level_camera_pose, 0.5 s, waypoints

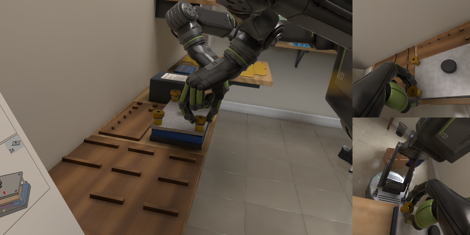R 117 252 856, 1 100 0, 85 -1 -53, 23, tips 14 26 124, 24 65 125, 6 64 125, -10 40 66, -21 39 59. L 76 249 678, 0 100 0, 98 0 18, 23, tips 15 -25 124, 24 -63 125, 6 -64 125, -10 -40 66, -21 -39 59. Base. Camera 327, 3 35 93, 100 -10 0
R529563464501600500585499447023t500500500i500500500m500500500r500500500l500500500 L519562420500600500598500518023t500500500i500500500m500500500r500500500l500500500 B500500500

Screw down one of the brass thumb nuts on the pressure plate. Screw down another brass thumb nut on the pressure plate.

R529563464501600500505500400005t502515496i499493498m500494497r500500497l501500497 L519562420500600499571499429004t502485497i499506498m500506497r500500495l501500494
